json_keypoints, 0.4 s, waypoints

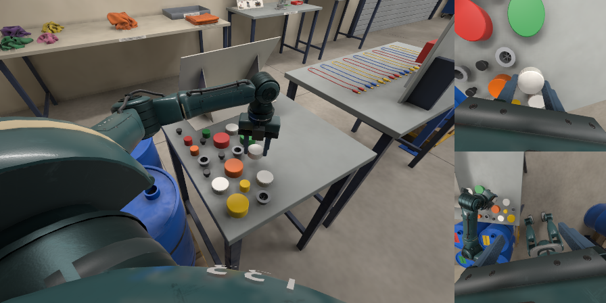R 414 46 478, 0 0 -100, 0 -100 0, 110. L 505 282 56, -1 -1 -100, 51 -86 0, 48. Base. Head 40 44. Camera 93 52 498, 55 46 -69, 64 -77 0
{"right": {"points": [414.1, 45.5, 597.7, 414.2, 110.5, 477.7, 414.2, -19.5, 477.7]}, "left": {"points": [505.7, 282.9, 175.6, 522.0, 252.9, 55.6, 487.2, 311.8, 55.6]}, "base": [0.0, 0.0, 0.000], "head": [0.698, 0.767]}

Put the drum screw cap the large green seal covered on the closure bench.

{"right": {"points": [413.8, 45.8, 597.8, 413.8, 110.9, 477.8, 413.8, -19.1, 477.7]}, "left": {"points": [509.1, 278.8, 136.8, 523.2, 252.5, 16.9, 493.7, 303.4, 16.7]}}
